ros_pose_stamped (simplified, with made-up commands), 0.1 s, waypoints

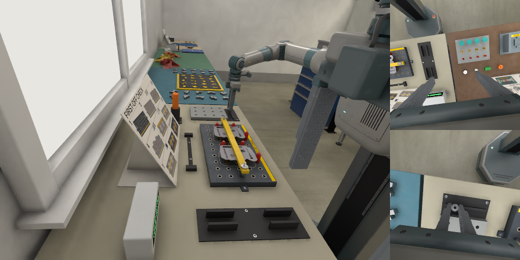R 429 -537 14, 0 0 -100, 0 100 0, 23. L 570 429 313, 0 0 -100, 0 100 0, 128. Base. Camera 746 580 485, -9 -87 -49, -100 7 6
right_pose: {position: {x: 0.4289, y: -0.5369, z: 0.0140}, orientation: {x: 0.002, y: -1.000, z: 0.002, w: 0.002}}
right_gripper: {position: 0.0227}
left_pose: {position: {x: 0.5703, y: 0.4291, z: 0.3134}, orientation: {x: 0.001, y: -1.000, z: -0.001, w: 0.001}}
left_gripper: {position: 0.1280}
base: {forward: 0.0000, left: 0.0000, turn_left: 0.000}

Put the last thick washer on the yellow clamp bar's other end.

right_pose: {position: {x: 0.4314, y: -0.5307, z: 0.0594}, orientation: {x: 0.002, y: -1.000, z: 0.000, w: 0.005}}
right_gripper: {position: 0.0000}
left_pose: {position: {x: 0.5699, y: 0.4293, z: 0.3135}, orientation: {x: 0.001, y: -1.000, z: -0.001, w: 0.001}}
base: {forward: -0.0007, left: -0.0002, turn_left: 0.000}
